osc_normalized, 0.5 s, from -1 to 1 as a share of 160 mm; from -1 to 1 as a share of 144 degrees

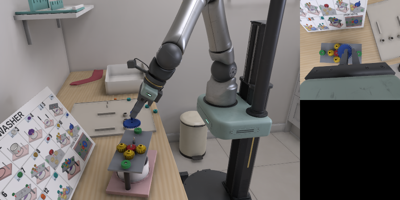R 476 310 1007, 51 -8 -86, -15 -99 0, 11. Base. Camera 489 995 1372, -9 -90 -42, -99 11 -3

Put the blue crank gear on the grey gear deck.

[-0.018, 0.033, -0.216, -0.001, -0.001, -0.003, 1.00, 0.000, 0.000, 0.000]
